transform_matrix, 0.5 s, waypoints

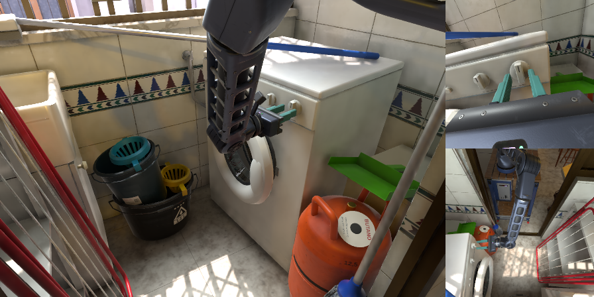R 964 -205 767, 16 -99 0, -99 -16 0, 35. Camera 377 308 1123, 75 -38 -54, -46 -89 -2
matrix: 0.001 -0.988 0.156 0.964 0.000 -0.156 -0.988 -0.205 1.000 0.001 0.000 0.767; gripper: 0.035

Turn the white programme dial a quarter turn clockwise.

matrix: 0.000 -0.987 0.158 0.967 0.000 -0.158 -0.987 -0.221 1.000 0.000 0.000 0.766
